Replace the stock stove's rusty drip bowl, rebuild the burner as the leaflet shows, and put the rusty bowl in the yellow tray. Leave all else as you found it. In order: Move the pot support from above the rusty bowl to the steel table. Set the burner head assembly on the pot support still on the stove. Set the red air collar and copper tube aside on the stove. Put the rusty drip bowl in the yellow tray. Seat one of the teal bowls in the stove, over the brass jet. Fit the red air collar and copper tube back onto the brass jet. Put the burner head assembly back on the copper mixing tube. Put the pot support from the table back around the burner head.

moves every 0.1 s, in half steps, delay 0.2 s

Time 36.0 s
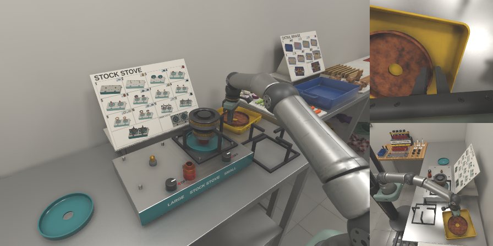C530 R556631478500600500446500416014e570558389

R445426447500508500500
R441426442500510500500
R440428445497510499500
R440426445497510499500
R439426443500512500500
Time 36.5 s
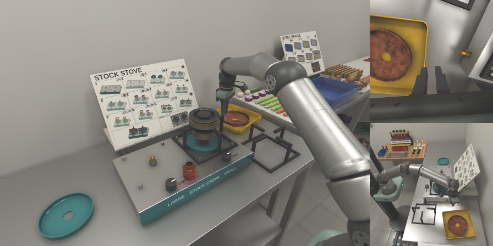C530 R542612465500600501440501420014e564539377

R441426442500512500500
R442426444498512501500
R439434441498512501500
R432448435500514500500
R425468429500516500500
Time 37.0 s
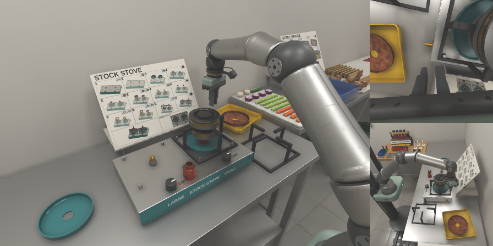C530 R527593451500600500432500427014e559528366

R422486427498518501500
R421496425498518501500
R421500425499520498500
R421502425500520500500
R421502425500520500500
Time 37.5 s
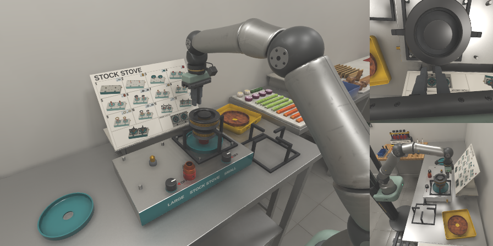C530 R504585429500600500420500440014e550519351

R423512426500520500500
R422528428500518500500
R425538429498518501500
R428542431498518501500
R428544431500518500500
